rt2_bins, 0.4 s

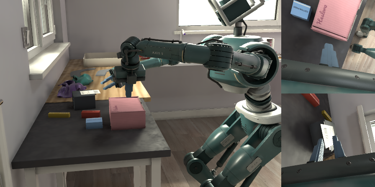R 645 -256 102, 78 55 -30, 34 4 94, 24. L 558 186 169, 3 -37 -93, -99 -11 1, 0. Base. Camera 666 1312 480, -13 -96 -26, -99 14 -1

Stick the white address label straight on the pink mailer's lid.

0 138 139 115 128 128 126 200 128 128 128 128 128 128 254 128 128 128
